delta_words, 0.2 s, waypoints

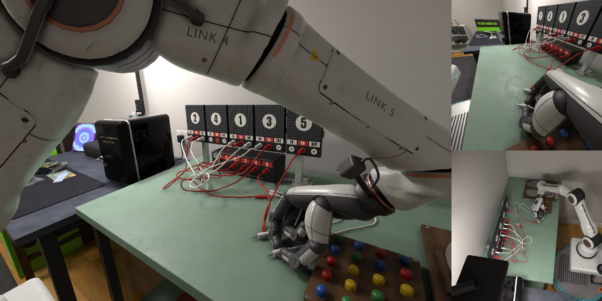R 87 320 351, -50 85 -14, -26 0 97, 0, tips 26 53 154, 26 78 156, 9 61 94, -14 58 84, -30 57 76. Base. Camera 1097, -2 28 96, 100 6 0

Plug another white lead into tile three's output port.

R left 1 tipaway 0t500507498i501493497m500500496r499501497l500501497 B500500500
